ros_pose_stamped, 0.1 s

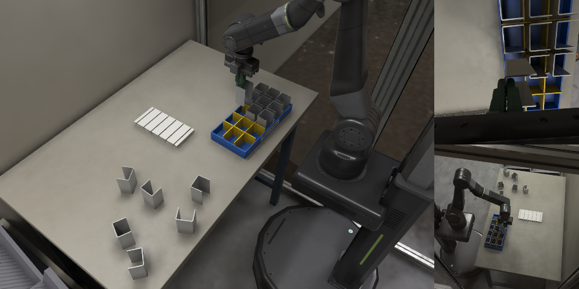R 474 -17 155, 0 0 -100, -100 6 0, 2. Base. Camera -22 839 960, 38 -54 -75, -82 -57 0
pose: {position: {x: 0.4743, y: -0.0167, z: 0.1546}, orientation: {x: -0.685, y: 0.729, z: 0.000, w: 0.002}}
gripper: {position: 0.0016}
base: {forward: 0.0000, left: 0.0000, turn_left: 0.000}

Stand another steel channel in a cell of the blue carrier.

pose: {position: {x: 0.4744, y: -0.0159, z: 0.1346}, orientation: {x: -0.685, y: 0.728, z: 0.000, w: 0.002}}
gripper: {position: 0.0000}
base: {forward: -0.0002, left: -0.0001, turn_left: 0.000}
